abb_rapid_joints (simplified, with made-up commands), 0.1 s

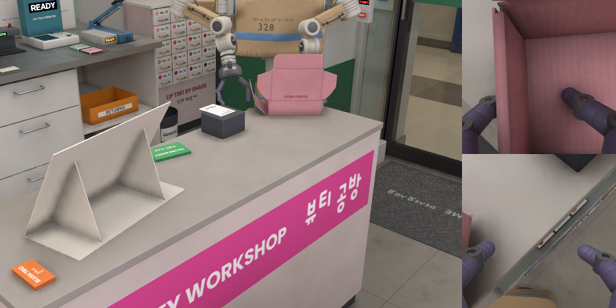R joints 104 36 -115 102 -51 -18 -114, 524 -233 51, 51 12 -85, -3 -99 -16, 85, tips 0 -54 146, 0 48 146. L joints 101 -3 -115 75 -66 -7 -104, 506 88 22, 38 6 -92, -5 -100 -9, 46, tips 0 31 146, 0 -31 147. Torso joints 484. Base. Camera 2619 -376 775, -91 6 -41, 6 100 0
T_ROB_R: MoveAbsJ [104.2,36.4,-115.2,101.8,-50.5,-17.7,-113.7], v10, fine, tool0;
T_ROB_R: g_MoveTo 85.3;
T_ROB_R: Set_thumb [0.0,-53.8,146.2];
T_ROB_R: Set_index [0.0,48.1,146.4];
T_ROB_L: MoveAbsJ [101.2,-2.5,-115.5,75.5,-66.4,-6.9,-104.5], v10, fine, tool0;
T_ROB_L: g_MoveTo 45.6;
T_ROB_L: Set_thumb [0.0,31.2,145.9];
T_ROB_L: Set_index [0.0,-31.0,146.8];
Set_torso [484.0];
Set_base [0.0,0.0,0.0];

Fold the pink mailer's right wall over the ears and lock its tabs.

T_ROB_R: MoveAbsJ [103.5,37.7,-114.0,101.8,-48.1,-16.6,-114.1], v60, fine, tool0;
T_ROB_R: g_MoveTo 68.8;
T_ROB_R: Set_thumb [0.0,-46.8,146.2];
T_ROB_R: Set_index [0.0,36.1,146.4];
T_ROB_L: MoveAbsJ [100.5,-3.5,-116.3,74.0,-66.5,-6.8,-104.8], v60, fine, tool0;
T_ROB_L: g_MoveTo 50.2;
T_ROB_L: Set_thumb [0.0,37.1,147.1];
T_ROB_L: Set_index [0.0,-29.9,146.4];
Set_base [0.0,0.2,0.0];
